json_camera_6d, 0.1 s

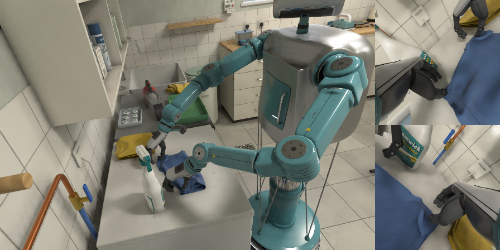R -140 157 1036, 2 88 48, -81 30 -50, 31, tips 15 24 124, 21 70 125, 4 69 125. L -37 241 880, 4 78 62, 100 -5 1, 30, tips 15 -24 125, 21 -70 126, 4 -70 125. Base. Camera 1555, -10 -84 -53
{"right": {"position": [-0.140, 0.157, 1.036], "rotation": [0.583, 0.379, -0.719, -0.812, 0.299, -0.501], "gripper": 0.031, "thumb": [0.015, 0.024, 0.124], "index": [0.021, 0.070, 0.125], "middle": [0.004, 0.069, 0.125]}, "left": {"position": [-0.037, 0.241, 0.880], "rotation": [-0.040, -0.621, 0.782, 0.999, -0.053, 0.009], "gripper": 0.030, "thumb": [0.015, -0.024, 0.125], "index": [0.021, -0.070, 0.126], "middle": [0.004, -0.070, 0.125]}, "base": [0.000, 0.000, 0.000]}

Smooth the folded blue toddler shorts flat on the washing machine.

{"right": {"position": [-0.141, 0.148, 1.032], "rotation": [0.583, 0.384, -0.715, -0.812, 0.294, -0.504], "gripper": 0.030, "thumb": [0.015, 0.024, 0.124], "index": [0.021, 0.070, 0.125], "middle": [0.004, 0.070, 0.125]}, "left": {"position": [-0.039, 0.231, 0.874], "rotation": [-0.025, -0.606, 0.795, 0.999, -0.043, -0.002], "gripper": 0.031, "thumb": [0.015, -0.024, 0.125], "index": [0.021, -0.070, 0.126], "middle": [0.004, -0.071, 0.125]}, "base": [0.000, 0.000, 0.000]}
